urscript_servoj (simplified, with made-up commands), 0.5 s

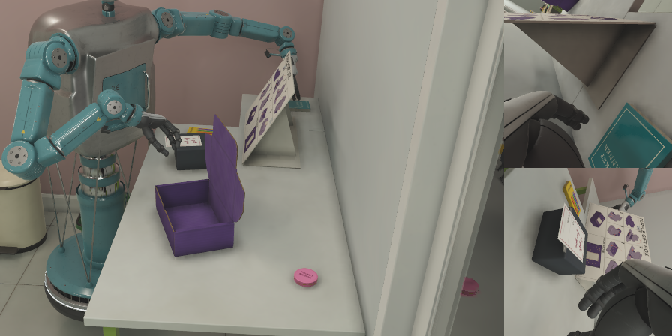R joints 25 41 -27 143 49 -69 -43, 411 -109 126, 61 8 -79, -2 100 8, 29, tips 15 25 125, 21 68 126, 5 69 125. L joints 40 81 -40 41 134 -72 -118, 409 681 66, 26 17 -95, -54 84 0, 96, tips 15 12 123, 21 -104 125, 4 -106 126. Torso joints 247. Base. Camera 1429 -1362 933, -44 76 -47, 85 53 5
right: servoj([0.4314, 0.7154, -0.4693, 2.5000, 0.8514, -1.1985, -0.7499])
right: rq_move(179)
right: set_thumb([0.015, 0.025, 0.125])
right: set_index([0.021, 0.068, 0.126])
right: set_middle([0.005, 0.069, 0.125])
left: servoj([0.6906, 1.4057, -0.6910, 0.7216, 2.3347, -1.2653, -2.0632])
left: rq_move(0)
left: set_thumb([0.015, 0.012, 0.123])
left: set_index([0.021, -0.104, 0.125])
left: set_middle([0.004, -0.106, 0.126])
set_torso([0.247])
set_base([0.000, 0.000, 0.0000])

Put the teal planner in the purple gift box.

right: rq_move(180)
right: set_index([0.021, 0.068, 0.125])
right: set_middle([0.005, 0.068, 0.125])
left: servoj([0.6577, 1.3068, -0.6840, 0.6283, 2.3292, -1.2276, -2.1368])
left: rq_move(24)
left: set_thumb([0.015, -0.001, 0.127])
left: set_index([0.021, -0.096, 0.127])
left: set_middle([0.004, -0.101, 0.126])
set_base([0.000, 0.000, -0.0002])
